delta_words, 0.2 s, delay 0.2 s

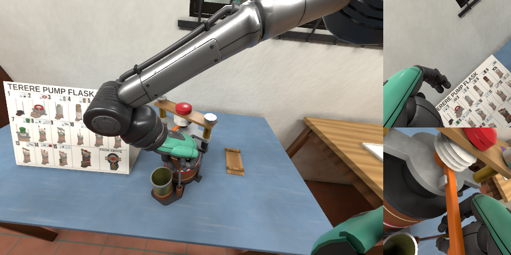R -11 300 193, 3 99 -13, 87 3 48, 8, tips 16 35 125, 23 56 125, 6 60 126, -9 41 60, -21 40 55. L -453 -3 100, 10 94 34, -27 35 -89, 72, tips 15 -3 125, 24 -90 125, 6 -90 125, -10 -41 66, -22 -39 60. Base. Head -19 27. Camera 468, 5 64 76, 100 -8 0

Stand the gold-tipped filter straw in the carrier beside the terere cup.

R open 9t500497500i501507501m500503500r499500503l500499503 L right 0t500500500i500500500m500501500r500500500l500500500 B500500500
